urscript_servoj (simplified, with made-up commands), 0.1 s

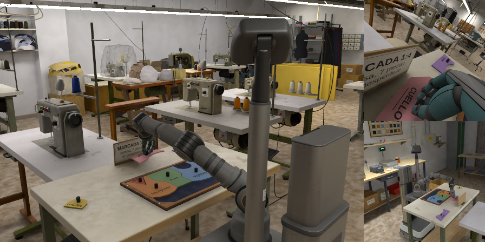R joints -36 52 -59 57 11 63 81, 653 -18 908, 30 7 -95, 22 -98 0, 8, tips 13 28 105, 18 49 103, 3 48 102. Torso joints 390. Base. Camera -521 868 1428, 70 -67 -25, -69 -72 -1
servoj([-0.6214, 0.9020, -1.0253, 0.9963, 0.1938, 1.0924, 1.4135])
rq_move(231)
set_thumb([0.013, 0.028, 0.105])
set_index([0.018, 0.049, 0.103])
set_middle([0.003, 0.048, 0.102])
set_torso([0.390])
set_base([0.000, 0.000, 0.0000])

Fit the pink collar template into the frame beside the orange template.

servoj([-0.7594, 0.7109, -1.0217, 1.3110, 0.1473, 0.8550, 1.2223])
rq_move(255)
set_thumb([0.014, 0.036, 0.103])
set_index([0.018, 0.045, 0.102])
set_middle([0.003, 0.044, 0.101])
set_base([0.000, 0.000, -0.0003])
